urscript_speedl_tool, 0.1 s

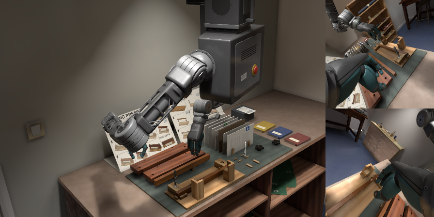R 115 867 1492, -2 100 -1, -49 -1 -87, 23, tips 16 28 124, 24 66 125, 7 65 126, -10 40 66. L -177 857 1471, 0 100 0, -95 0 -30, 27, tips 15 -25 125, 24 -67 125, 6 -68 125, -10 -40 66. Base. Camera 1059, -2 39 92, 100 6 0

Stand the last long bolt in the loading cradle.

speedl(in_tool([0.144, -0.231, 0.013, 0.01, 0.01, -0.98]), a=5) # right
rq_move(195) # right
set_thumb([0.000, 0.000, 0.000]) # right
set_index([0.000, 0.000, 0.000]) # right
set_middle([0.000, 0.000, 0.000]) # right
set_ring([0.000, 0.000, 0.000]) # right
speedl(in_tool([0.000, 0.000, 0.000, 0.00, 0.00, 0.00]), a=5) # left
rq_move(183) # left
set_thumb([0.000, 0.000, 0.000]) # left
set_index([0.000, 0.000, 0.000]) # left
set_middle([0.000, 0.000, 0.000]) # left
set_ring([0.000, 0.000, 0.000]) # left
set_base([0.000, 0.000, 0.00])
